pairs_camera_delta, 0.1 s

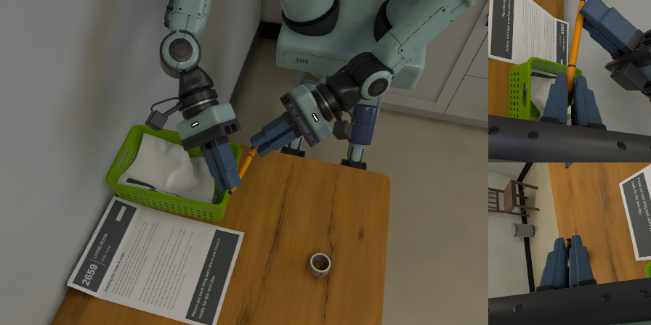R -26 32 743, 36 93 4, -71 25 66, 8. L 30 -32 809, -84 53 13, -53 -72 -45, 12. Camera 845, 2 -60 -80

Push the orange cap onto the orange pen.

R: position x=+1 y=-1 z=+1 rotation rx=+0.2 ry=+0.0 rz=-0.2 grip=-8 | L: position x=-2 y=+6 z=-5 rotation rx=-0.1 ry=-0.2 rz=-0.1 grip=-12
